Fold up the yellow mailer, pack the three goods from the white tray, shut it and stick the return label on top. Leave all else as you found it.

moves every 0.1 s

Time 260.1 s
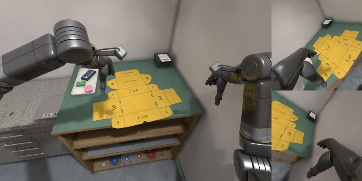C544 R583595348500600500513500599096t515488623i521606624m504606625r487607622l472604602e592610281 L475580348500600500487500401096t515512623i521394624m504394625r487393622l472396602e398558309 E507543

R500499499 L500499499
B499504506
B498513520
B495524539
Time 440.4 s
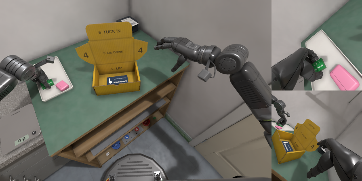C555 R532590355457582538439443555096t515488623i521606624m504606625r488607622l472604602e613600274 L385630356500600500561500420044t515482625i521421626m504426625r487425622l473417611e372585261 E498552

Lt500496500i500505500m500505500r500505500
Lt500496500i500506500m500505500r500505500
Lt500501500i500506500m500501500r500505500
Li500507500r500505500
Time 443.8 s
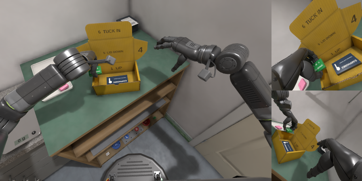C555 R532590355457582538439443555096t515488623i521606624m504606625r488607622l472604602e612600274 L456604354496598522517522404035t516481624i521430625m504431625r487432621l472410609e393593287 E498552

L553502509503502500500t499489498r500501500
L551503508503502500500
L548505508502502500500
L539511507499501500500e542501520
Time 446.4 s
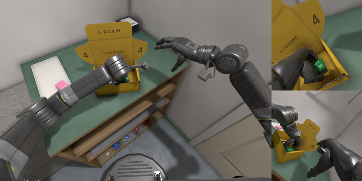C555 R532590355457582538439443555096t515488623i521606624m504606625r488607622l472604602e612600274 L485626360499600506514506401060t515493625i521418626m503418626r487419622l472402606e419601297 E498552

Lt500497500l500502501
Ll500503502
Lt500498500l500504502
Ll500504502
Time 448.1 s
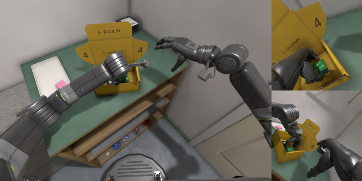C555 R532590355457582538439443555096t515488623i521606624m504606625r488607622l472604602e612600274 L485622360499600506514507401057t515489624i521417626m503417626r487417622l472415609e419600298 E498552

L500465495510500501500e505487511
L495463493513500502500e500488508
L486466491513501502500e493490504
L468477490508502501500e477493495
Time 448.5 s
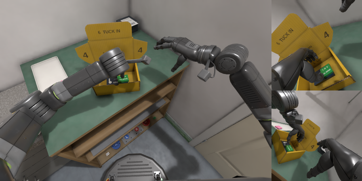C555 R532590355457582538439442555096t515488623i521606624m504606625r488607622l472604602e612600274 L483607358497597522513523403057t515489624i521417626m503417626r487417622l472415609e415596300 E498552

L452489489502503500500e464495486
L442497489499503500500e457494478
L439499489498503500500e454491473
L439499490497503500500
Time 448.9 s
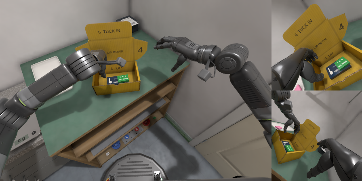C555 R532590355457582538439443555096t515488623i521606624m504606625r488607622l472604602e612600274 L463604354497597524509524403057t515489624i521417626m503417626r487417622l472415609e396593289 E498552

L439500490497503500500
L439500490497503500500
L440500490497504500500
L442502491496507500500
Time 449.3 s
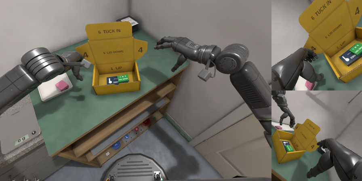C555 R532590355457582538439443555096t515488623i521606624m504606625r488607622l472604602e612600274 L439604350498598520504520402057t515489624i521417626m503417626r487417622l472415609e377585271 E498552

L446505494495511501500
L451508497494516501500
L457510500494521501500
L462513503493526502500
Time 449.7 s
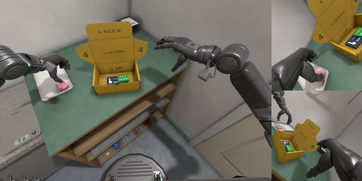C555 R532590355457582538439443555096t515488623i521606624m504606625r488607622l472604602e613600274 L421606349500599513487513402057t515489624i521417626m504417626r487417622l472415609e366574256 E498552

L465515506492530502500
L468517508492532502500
L472516508493531502500
L483511504495521501500
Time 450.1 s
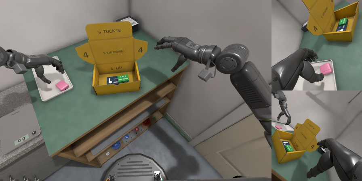C555 R532590355457582538439443555096t515488623i521606624m504606625r488607622l472604602e613600274 L406612351500600501444501417057t515489624i521417626m504417626r487417622l472415609e367574258 E498552

L493505501
L498501499500502500500
hold
hold
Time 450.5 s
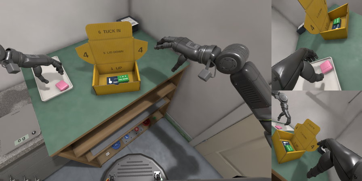C555 R532590355457582538439443555096t515488623i521606624m504606625r488607622l472604602e613600274 L405613352500600500438499422057t515489624i521417626m504417626r487417622l472415609e368575260 E498552

hold
hold
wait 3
L499514499
L499525499
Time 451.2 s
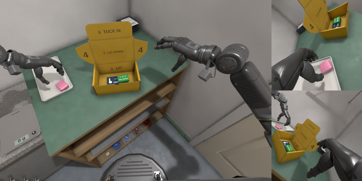C555 R532590355457582538439443555096t515488623i521606624m504606625r488607622l472604602e613600274 L405616352500600499438499422057t515489624i521417626m504417626r487417622l472415609e368575260 E498552

L499530499
L499527499e502504501
L500521499
L499516499
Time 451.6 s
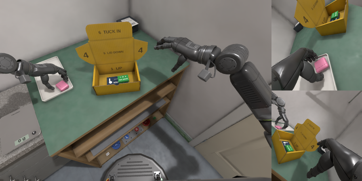C555 R532590355457582538439443555096t515488623i521606624m504606625r488607622l472604602e613600274 L405626352500600499438499422057t515489624i521417626m504417626r487417622l472415609e368578259 E498552

L499513499
L498510500
L498507500
hold
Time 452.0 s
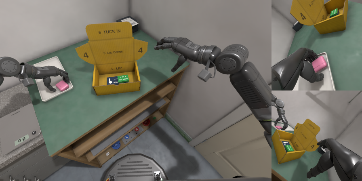C555 R532590355457582538439443555096t515488623i521606624m504606625r488607622l472604602e613600274 L405629352500600499438499422057t515489624i521417626m504417626r487417622l472415609e369579259 E498552

L499501499
hold
hold
Lt500495500i500505500m500506500r500505500l500506500
hold
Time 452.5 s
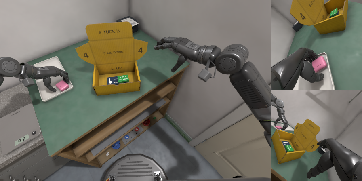C555 R532590355457582538439443555096t515488623i521606624m504606625r488607622l472604602e613600274 L405629351500600500438499422055t515488624i521418626m504419626r487418622l472416609e369579259 E498552

Li500505500m500506500r500505500l500506500
Lt500496500i500505500m500506500r500505500l500506500
Lt500496500i500505500m500506500r500505500l500506500
Lt500496500i500506500m500503500r500505500l500506500
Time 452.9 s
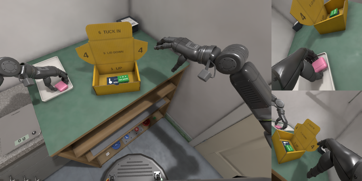C555 R532590355457582538439443555096t515488623i521606624m504606625r488607622l472604602e613600274 L405629351500600500438499422044t515484625i521425626m503426626r487425622l472425609e369579259 E498552

Lt500501500i500503500m501500499r500506500l500506500
Lt500495499m501502499r500506500l500503500
Lt501490499i500503499m500503499r500502500
Lt501485498i500505499m500504499r501502499
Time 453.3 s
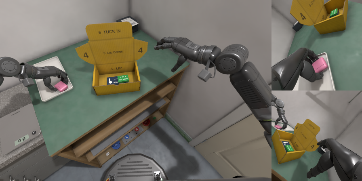C555 R532590355457582538439443555096t515488623i521606624m504606625r488607622l472604602e613600274 L405629351500600500438499422043t515484624i521426626m504427625r487429622l472430609e369579259 E498552

Lt500487498
Lt500487498i500506499m500505499l501501500
Lr500502500
hold
Lt499487498
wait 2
L499492500
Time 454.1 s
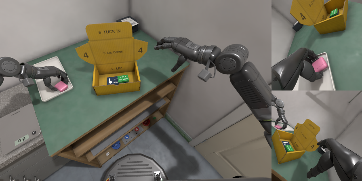C555 R532590355457582538439443555096t515488623i521606624m504606625r488607622l472604602e613600274 L405629351500600499438499422041t516483624i521426626m504427625r487428622l473431609e369579259 E498552

L499482500
L499468500500499500500
L500461499500498500500
L504461498502493500500
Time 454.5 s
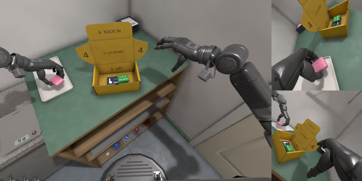C555 R532590355457582538439443555096t515488623i521606624m504606625r488607622l472604602e613600274 L405616352500600500440500420041t516483624i521426626m504427625r487428622l473431609e368576259 E498552

L510468496504487499500
L517478493505479498500
L524485492507472498500
L529491493508470498500
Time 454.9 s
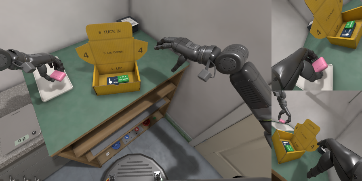C555 R532590355457582538439443555096t515488623i521606624m504606625r488607622l472604602e613600274 L414607349499600508467508406041t515483624i521426626m504427625r487428622l473431609e366571255 E498552

L532493494508472497500
L536495498507476497500
L540496501506479498500
L544498505506484498500
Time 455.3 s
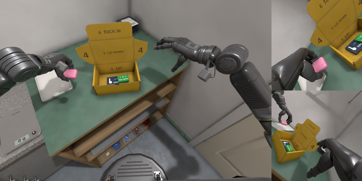C555 R532590355457582538439443555096t515488623i521606624m504606625r488607622l472604602e613600274 L429604349498598517499517402041t515483624i521426625m504427625r487428622l473431609e369578262 E498552

L547500507505489499500
L551502508504493499500e542527553
L553502509503495500500t498488498r500503499e547523552
L553503510503496500500e551520549
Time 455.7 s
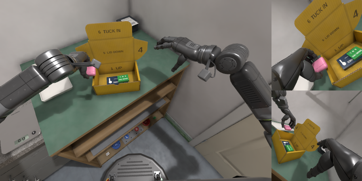C555 R532590355457582538439443555096t515488623i521606624m504606625r488607622l472604602e612600274 L450604353497597523509523403041t515483624i521426625m504427625r487428622l473431609e383589279 E498552

L551504510503496500500e553517544
L543511508501497500500
L532517507498498499500
L518526506494499499500
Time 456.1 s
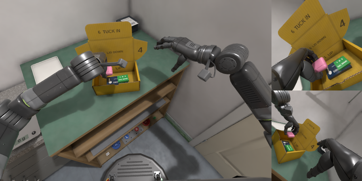C555 R532590355457582538439443555096t515488623i521606624m504606625r488607622l472604602e612600274 L465608356497597523513523404042t515483624i521427625m504427625r487429622l473431609e399594291 E498552

L507533504491500498500
L500533503490500498500
L498530502491500499500
L499522501494500499500
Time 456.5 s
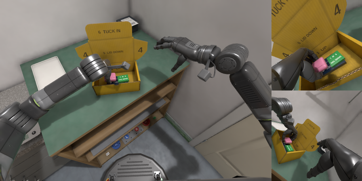C555 R532590355457582538439443555096t515488623i521606624m504606625r488607622l472604602e612600274 L468622358498600509514509401042t515483624i521427625m504427625r487429622l473431609e403598291 E498552

L499516499496500499500
L499508499498500499500
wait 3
Lt500494499i500503499m500502499r500501500
Lt499500500i500501500m500501500r500501500
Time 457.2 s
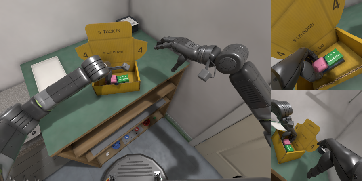C555 R532590355457582538439443555096t515488623i521606624m504606625r488607622l472604602e612600274 L468625358499600506514506401042t514483624i521427625m504427625r487428622l473431609e403600290 E498552

Lt500501500i500499500m500499500r500499500l500499500
Lt500501500i500498500m500498500r500498500l500498500
L498501500500500500500t500502500i500497500m500497500r500497500l500497500
Lt500502500i500497500m500497500r500497500l500496500
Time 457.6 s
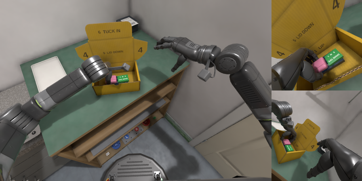C555 R532590355457582538439443555096t515488623i521606624m504606625r488607622l472604602e612600274 L468625357499600506514506401046t514486624i521424625m504425625r487426622l473429609e403600290 E498552

Lt500507500i500491500m500491500r500489500l500487500
L499500499t501506500i500491500m500491500r501489500l500485500
hold
hold
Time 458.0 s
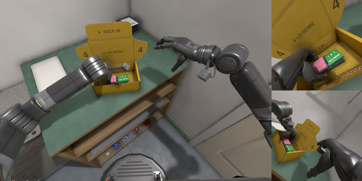C555 R532590355457582538439443555096t515488623i521606624m504606625r488607622l472604602e612600274 L468625358499600506514506401061t515492624i521415625m504416625r487415622l473413609e403600290 E498552

hold
Ll500499500
hold
Lt500499500
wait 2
L499492499e506494509
L499482499501500500500
L500471498505500501500
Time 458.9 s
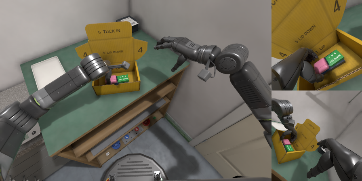C555 R532590355457582538439443555096t515488623i521606624m504606625r488607622l472604602e612600274 L468621358499600507514507401062t515492624i521415625m504415625r488414622l473412609e403598291 E498552

L501468496508500501500
L501477496507500501500
L499491498
hold
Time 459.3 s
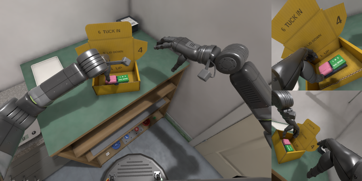C555 R532590355457582538439443555096t515488623i521606624m504606625r488607622l472604602e612600274 L468612357497599515514515402062t515492624i521415625m504415625r488414622l473412609e403596293 E498552

hold
hold
R496499508491505507500t500510502i500495502m500494500r500495500l501496502 L495484494506500500500t500494500i500506500m500506500r500505500l500507500
R494497517481509515500t500516501i500489501m500489500r500489500l501492504 L488470489512500501500t500488500i500511500m500511500r500511500l500512500
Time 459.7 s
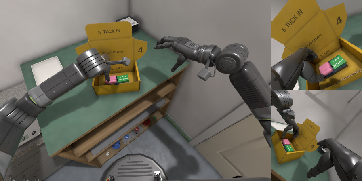C555 R532590356455582536442443559096t515490624i521605624m504605625r488605622l472603603e611600275 L468610356497598517513518402060t515491624i521416625m504416625r488415622l473414609e402595292 E498552

R493497523476512519500t500515501i500489501m500488500r500488500l500492504 L473468484512500501500t500488500i500512500m500512500r500512500l500512500e480488493
R493497523476512519500t500511500i500489500m500488500r500489500 L460477481507500501500t500494500i500507500m500503500r500507500l500505500
R493497522477512519500t500511500i500489500m500488500r500488500l500494503 L451482480504500500500t500492499i500505499m500502499r500506500l500505500
R494497522477512519500t500512500i500489500m500488500r500488500l501491503 L450485481503500498500t500501500i500502500m500503500r500503500l500502500
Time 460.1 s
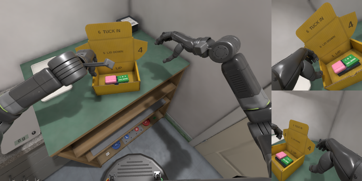C555 R529588365438576517469455584066t515508625i521589626m504589625r488590622l472595607e604602282 L454599350496595530513530406038t515479624i521427625m504425625r488427622l473425609e388590284 E498552

R495498521476512518500t500512500i500490500m500488500r500488500l501486502 L453487486502500494500t500497500i500503500m500505500l500502500
R495499521476512518500t500510500i500489500m500488500r500488500l500486501 L458488492501500490500t501490498i500506499m500503499l500501500e468481465
R494499521476513519500t500508500i500488500m500489500r500489500l500489500 L464489501500500484500t500499500i500501500m500502500
R493500521477512518500t500502499i500497499m500498499r500494500l500494500 L470490507499500478500t500495499i500503500m500502500
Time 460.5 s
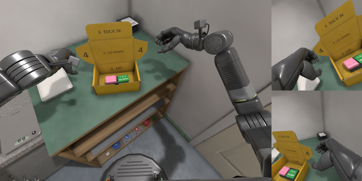C555 R527587374421561506493482598038t515521625i521575626m504574626r488574622l473578609e597604288 L438593347509594532517530406026t516472623i521432625m504430625r488429622l472427609e373582266 E498552

R488502521483509514500t501515496i500492498m500495498r500496500l500495500 L475492514498501472500t499504501i500498501m500500501
R484505519489506508500t500501500i500497500m500498500 L479494519498501468500
R487505512495503504500t501510498i500493499m500496500 L481495523498501466500
Rt500494502i500501501m500500501 L482495523498500466500
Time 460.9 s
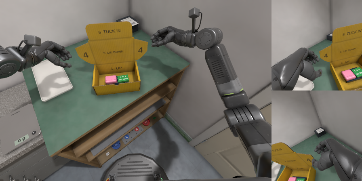C555 R522588381413550503503500600026t515528623i521569625m504570625r488570622l472573609e590604293 L431590354547583528526517405030t515476624i521431626m504430625r488429622l472427609e367578255 E498552

R498501499i500501500 L483495523498500466500
Ri500502501 L486496523498501467500
L493501523499501474500
L501505522499500482500
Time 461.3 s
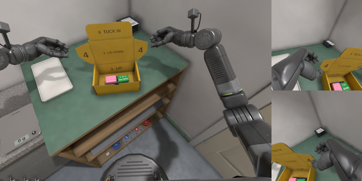C555 R522588381413550503503500600031t515524625i521570625m504570625r488570622l472573609e589604293 L427587364579556526530502405031t515476624i521431626m504430625r488429622l472427609e369582256 E498552

L504505514
L502503505500500497500
hold
R498500499 L499502498
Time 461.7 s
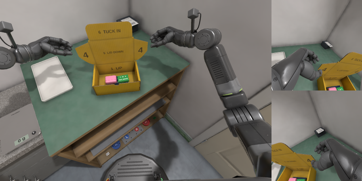C555 R522588381413550503503500600031t515524625i521570626m504570625r488570622l472573609e589604293 L429588368583550526530500405031t515476624i521431626m504430625r488429622l472427609e372586259 E498552

R491505499 L505505501
R483510500 L513510504
R477513500 L518513506
R478511500 L518512506
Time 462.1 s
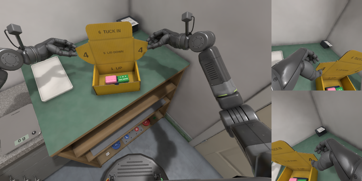C555 R516591381413550503503500600031t515524625i521570626m504570625r488570622l472573609e586606293 L433591370583550526530499405031t515476624i521431626m504430625r488429622l472427609e374589261 E498552

R485507499 L511508503
hold
R499500499
hold
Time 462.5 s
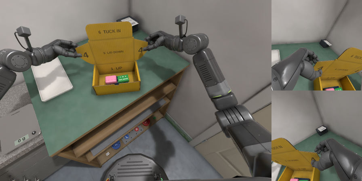C555 R513593382413550503503500600031t515524625i521570626m504570625r488570622l472573609e584607294 L437593371583550526530500405031t515476624i521431626m504430625r488429622l472427609e375590263 E498552

hold
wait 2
R500499498 L498501499
hold
hold
